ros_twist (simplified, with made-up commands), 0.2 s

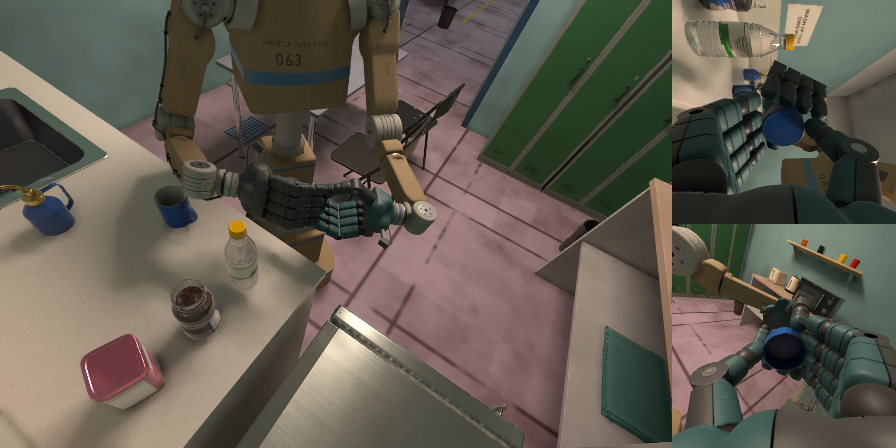R 461 -102 1118, 37 92 -12, 86 -29 41, 57, tips 0 -42 179, 43 41 183, 14 41 183, -14 41 183, -43 41 183. L 481 -66 1112, -37 -92 13, 6 11 99, 61, tips 0 44 180, 43 -42 184, 14 -42 184, -14 -43 184, -43 -42 184. Camera 933 -344 1690, -51 37 -78, 40 90 16

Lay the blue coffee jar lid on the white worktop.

right_twist: {linear: {x: 0.000, y: 0.000, z: 0.000}, angular: {x: 0.00, y: 0.00, z: 0.00}}
right_gripper: {position: 0.042}
right_thumb: {thumb_x: 0.000, thumb_y: 0.000, thumb_z: 0.000}
right_index: {index_x: 0.000, index_y: 0.000, index_z: 0.000}
right_middle: {middle_x: 0.000, middle_y: 0.000, middle_z: 0.000}
right_ring: {ring_x: 0.000, ring_y: 0.000, ring_z: 0.000}
right_little: {little_x: 0.000, little_y: 0.000, little_z: 0.000}
left_twist: {linear: {x: 0.001, y: -0.002, z: -0.004}, angular: {x: -0.05, y: -0.12, z: 0.01}}
left_gripper: {position: 0.064}
left_thumb: {thumb_x: 0.000, thumb_y: 0.011, thumb_z: 0.000}
left_index: {index_x: 0.000, index_y: -0.015, index_z: 0.001}
left_middle: {middle_x: 0.000, middle_y: -0.015, middle_z: 0.001}
left_ring: {ring_x: 0.000, ring_y: -0.015, ring_z: 0.001}
left_little: {little_x: 0.000, little_y: -0.015, little_z: 0.001}
